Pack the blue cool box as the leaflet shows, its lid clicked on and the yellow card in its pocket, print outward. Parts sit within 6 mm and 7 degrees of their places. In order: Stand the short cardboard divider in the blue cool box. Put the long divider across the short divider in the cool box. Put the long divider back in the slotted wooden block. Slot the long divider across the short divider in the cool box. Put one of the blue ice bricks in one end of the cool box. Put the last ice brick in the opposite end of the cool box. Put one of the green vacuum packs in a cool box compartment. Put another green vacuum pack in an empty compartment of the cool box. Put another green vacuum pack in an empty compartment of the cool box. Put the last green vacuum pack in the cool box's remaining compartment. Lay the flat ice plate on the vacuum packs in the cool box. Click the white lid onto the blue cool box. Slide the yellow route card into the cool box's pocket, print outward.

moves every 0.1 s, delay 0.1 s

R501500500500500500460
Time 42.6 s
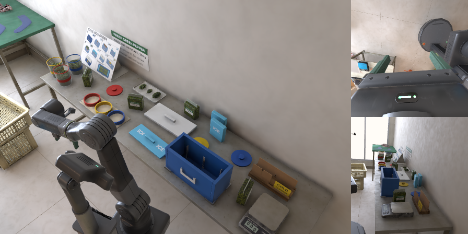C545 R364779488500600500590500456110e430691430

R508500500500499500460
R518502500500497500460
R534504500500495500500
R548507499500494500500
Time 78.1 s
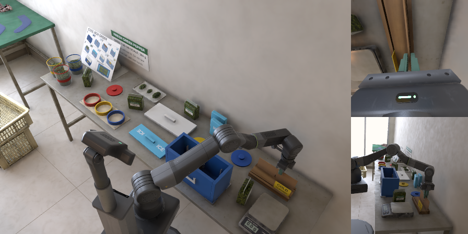C545 R641839487500600500567500574018e555750472

hold
hold
hold
R498490500
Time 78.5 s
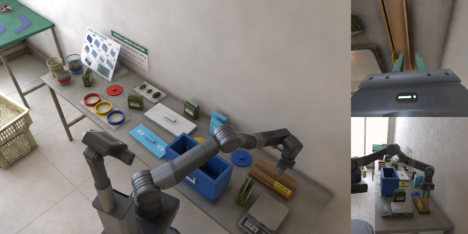C545 R641839487500600500567500574030e555750472

R498478500
R494461500500502499500
R486451501500505500500
R471452502500511500500
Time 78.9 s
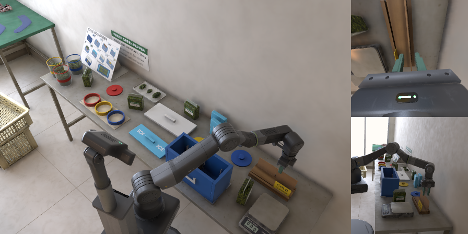C545 R641830487500600500568500573030e552746471

R457460504500516500500
R446471506500520500500
R441481506500523500500
R439486506500524501500
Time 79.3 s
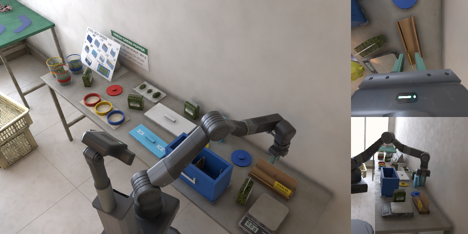C545 R624813488501600500583499556030e537725470

R438488506500524501500
R438491506500524500500
R437492506500524500500
R437495506500524501500
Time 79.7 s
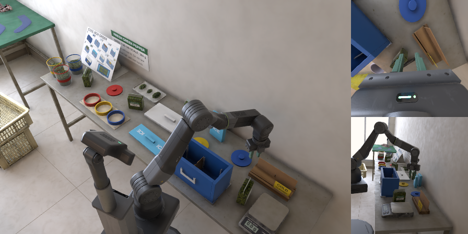C545 R597808491501600500598499522030e517708467

R438498506500524501500
R438501507500524500500
R437503507500524500500
R437504506501524501500
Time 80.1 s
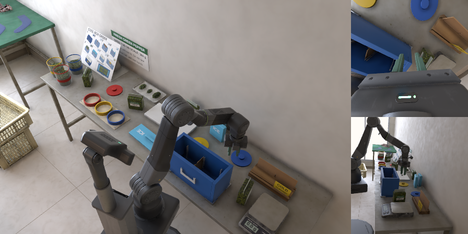C545 R569807493501600500599499485030e498697463

R438506506501524501500
R439510506500524501500
R442514506500523500500
R453526505500519500500
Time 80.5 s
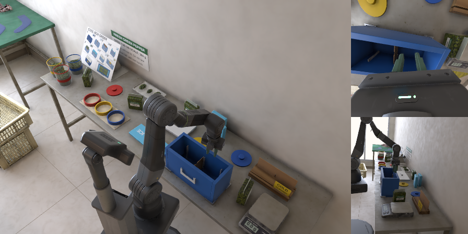C545 R542811496501600500587499450030e482692458

R466537504500513501500
R482535503500507501500
R494525501
R499512499
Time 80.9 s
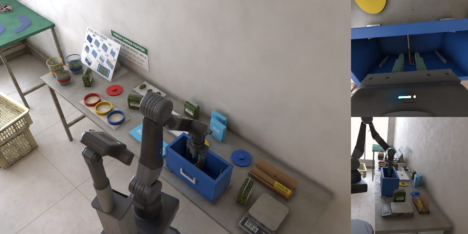C545 R526824497501600499574499433030e480693463

R500503500
hold
hold
hold
hold
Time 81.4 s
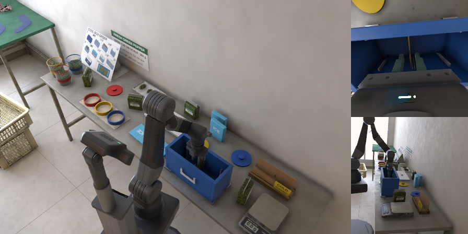C545 R526827498500600500574499433030e482694465

R501500500
hold
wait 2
R499507499
R500513499501501500500
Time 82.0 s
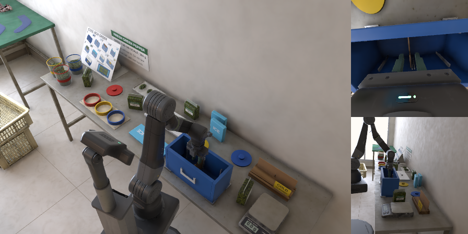C545 R526827498500600500574499433030e482694465

R500517500
R499518499
R499516500
R500513500500500500470
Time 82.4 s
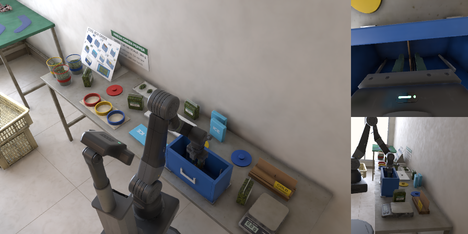C545 R526835497500600500574500432030e487696471

R500509499
hold
R499501500
R499500500
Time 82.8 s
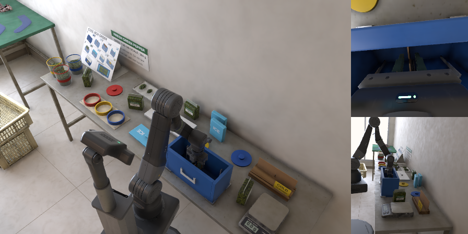C545 R526839497500600500574500432030e489698474

hold
hold
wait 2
R499489499
R499478499
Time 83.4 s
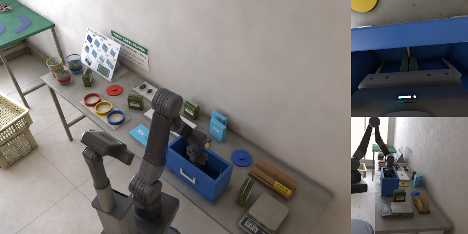C545 R526839498500600500574500432002e489698475

R500470499
R500466500
R499464500
R499464500
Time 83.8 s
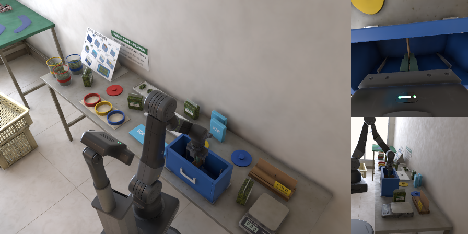C545 R526827497500600500574500432002e482694464

R500465499
R500468499
R502478497
R505489495
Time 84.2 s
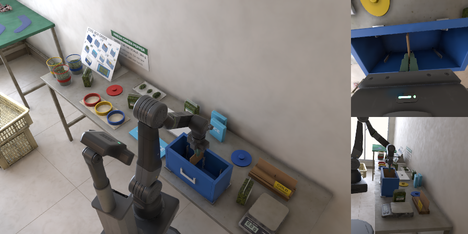C545 R526811497500600501574500432003e474690453

R504496496
hold
hold
hold
hold
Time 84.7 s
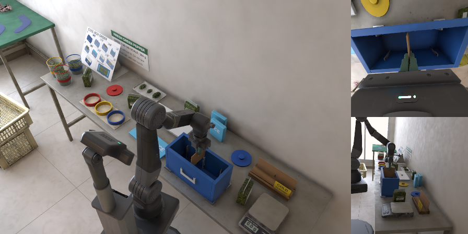C545 R528809496500600500574500432002e473690451

R499505500
R499509499
R500509499
R500507499
hold
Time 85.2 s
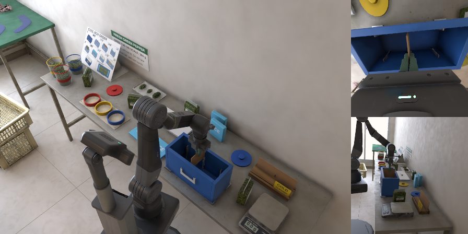C545 R528812496500600500574500432002e474690453

R499501500
hold
hold
R500507500
R500516500
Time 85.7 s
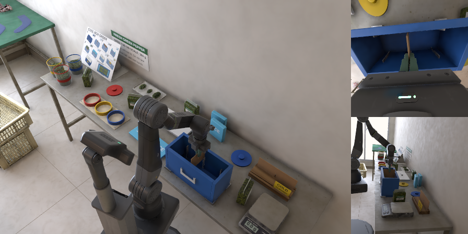C545 R528813496500600500574500432002e475690454

R499525500
R499530499
R500532500
R500532500
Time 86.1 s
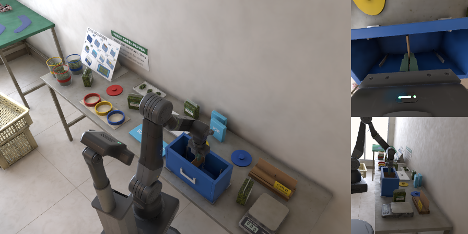C545 R528823496500600500574500432003e480693461

R499528500
R499522499
R499516499
R500511499500500499518
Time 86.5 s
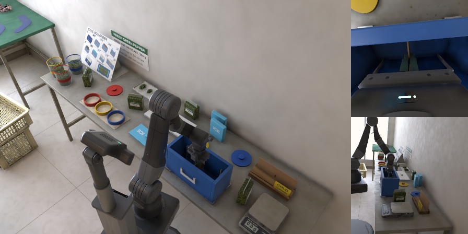C545 R528836496500600500574500432002e488697471

R500506500
R499502500
hold
hold
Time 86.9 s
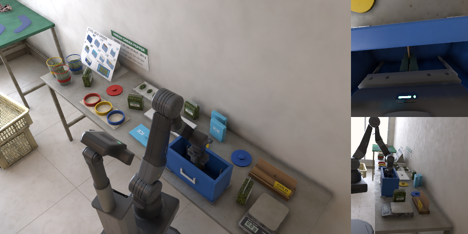C545 R528839496501600500573499432002e490698474

hold
hold
hold
hold
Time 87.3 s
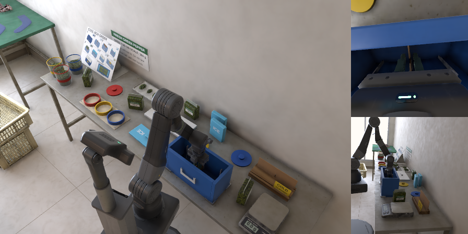C545 R528839496501600500574499432020e490698474

hold
hold
hold
R500489499
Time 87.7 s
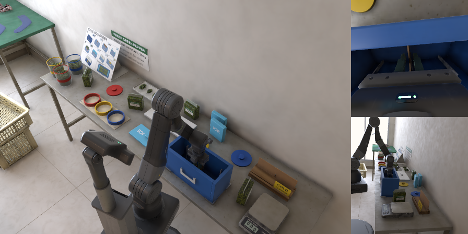C545 R528839496501600500574499432020e490698474

R500477499
R503461499501498500500
R508450499500496500500
R522450497500491500500
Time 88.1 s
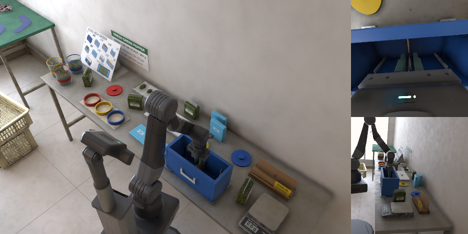C545 R529826496501600501575500434020e484694466

R537457496500485501510
R551472495499480501500
R559486495499477500500
R563496495500476500500
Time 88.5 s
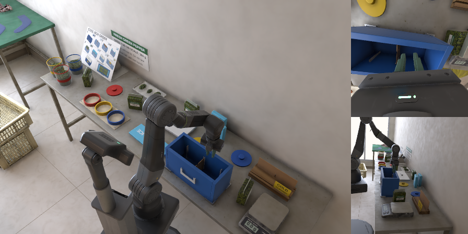C545 R547810494500600500589500455020e483692458

R563499494500475499500
R563501493500475499500
R562501494500475499500
R562501494500475499500
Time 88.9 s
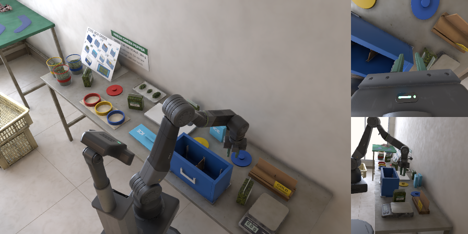C545 R575810492499600501600501491030e501699464

R562500494500475499500
R562500494500475499500
R562501494500475499500
R561501494500475499500
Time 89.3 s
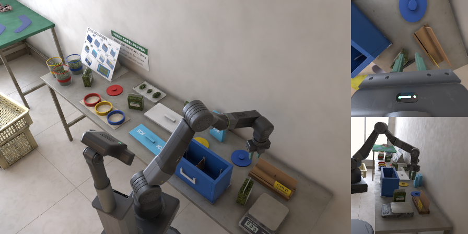C545 R603810490499600501596501529030e520710467

R561501494500475499500
R560506494500475499500
R556515494500477499500
R543530496500482499500
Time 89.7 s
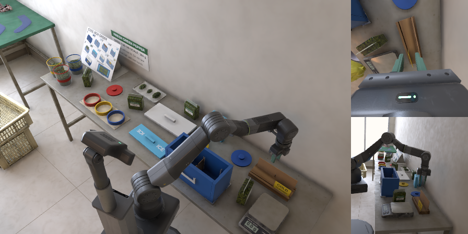C545 R631813488499600500578501563030e540728470

R527542497500489499500
R512537499500494499500
R503525500
R499512500
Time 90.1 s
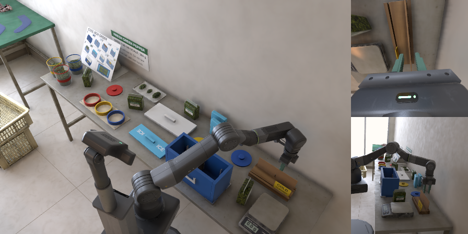C545 R642828487499600500567501574030e553746471

hold
hold
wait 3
R498498500
hold
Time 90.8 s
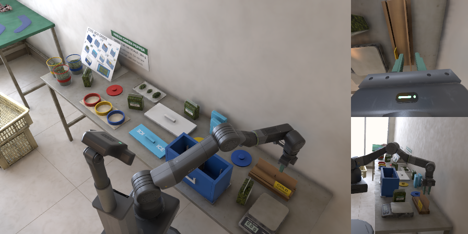C545 R642831487500600500567500574030e553747472

hold
hold
R498506499
R498513499
R498516499
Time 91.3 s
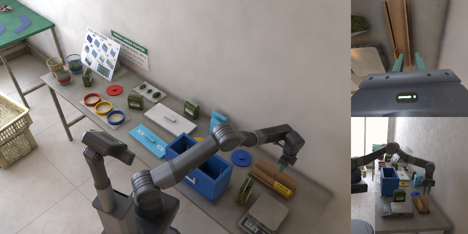C545 R641832487500600500567500574030e553747472

R499515500500501499470
R499509500
R499503500
hold
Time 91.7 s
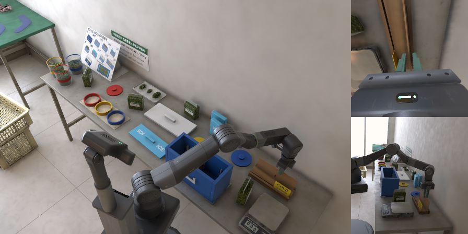C545 R641838487500600500568500573005e554750472

hold
hold
R498489499
R498476499
R499458500
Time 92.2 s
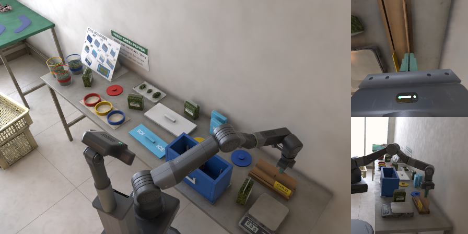C545 R641837487500600500568500573002e554749472

R499444500
R497437500
R494436500
R486437500
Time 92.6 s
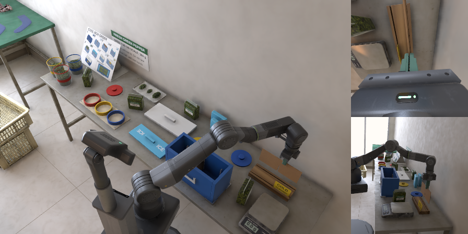C545 R641814487501600500568500573002e550742471

R474441501
R459453502
R447466503
R439481503
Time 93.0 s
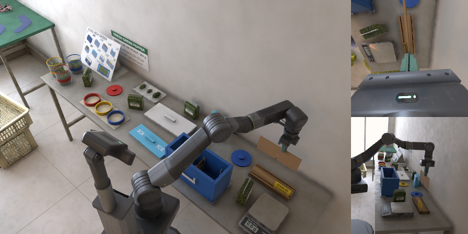C545 R630790487501600500568499573002e539726469

R435492504
R434499504
R434502504
R434503504
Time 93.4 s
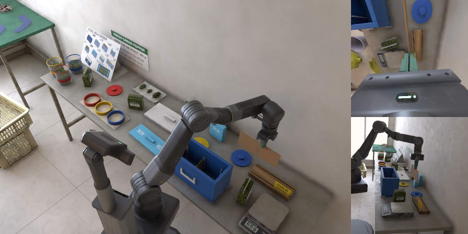C545 R603785489501600500568499573002e515706464

R434502504
R434502504
R434503504
R435503504
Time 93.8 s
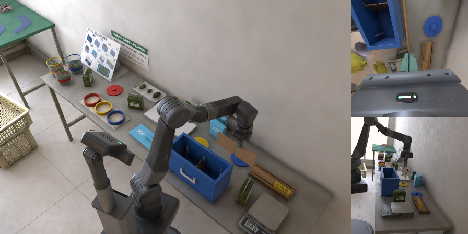C545 R574787491501600500568499573002e493695458

R435502504500499501500
R437502504
R442502504
R455502503
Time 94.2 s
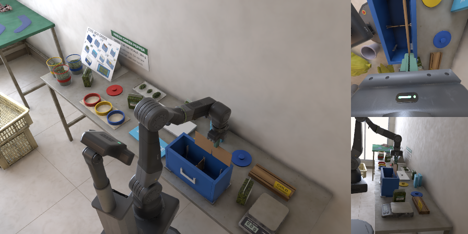C545 R546788492501600500568500574002e474690448

R470501502
R486500501
hold
hold
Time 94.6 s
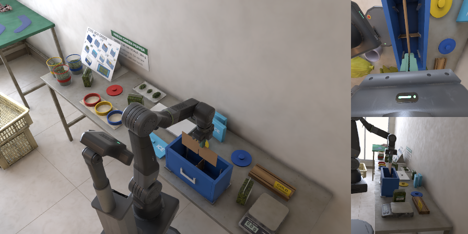C545 R531789492500600500567500574002e466689442

hold
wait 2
R500500501
hold
hold
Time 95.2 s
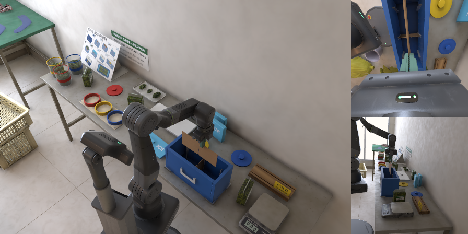C545 R531789493500600500567500574002e466689442

R500500500
hold
R500505500
R500514499
R500524499
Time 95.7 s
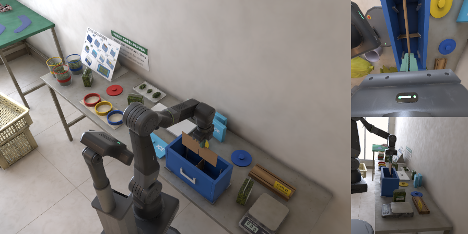C545 R532791493500600500567500574002e466689442

R500533500
R500535500
R499532500
R499527500
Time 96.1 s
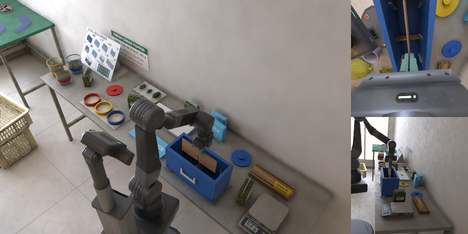C545 R532805493500600500567500574002e472690449

R499521500
R500520500
R500524499
R500528499
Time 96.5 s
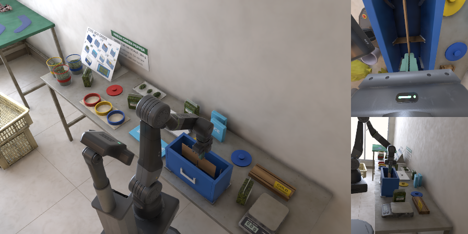C545 R532815493500600500567500574002e477691455

R499530500
R499530500
R499527500
R499522499
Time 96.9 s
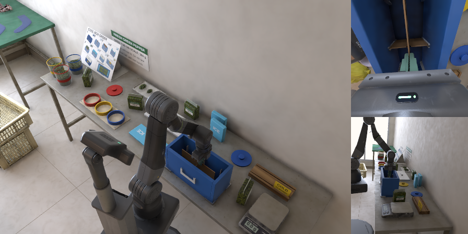C545 R532829493500600500567500574002e485694464

R500516500
R500510500500500500514
hold
hold
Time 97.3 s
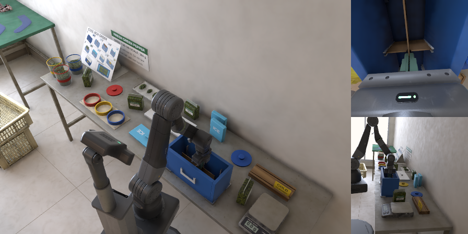C545 R532835493500600500567500574002e490697470

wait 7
R499500499
hold
hold
hold
R499491499
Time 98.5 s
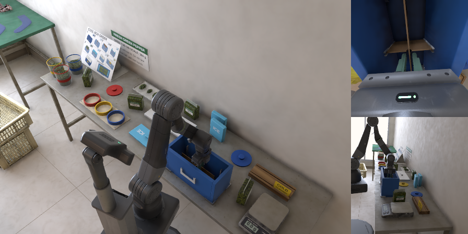C545 R532835493500600500567500574016e490697470

R499479500
R501465503
R503455508500501500500
R508453519
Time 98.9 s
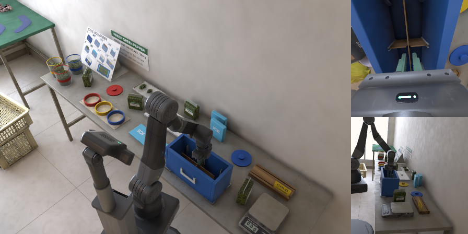C545 R532824494500600500568500574016e485694463

R513458531500501500533
R518471543500502500500
R521484550500502500500
R523496554500502500500
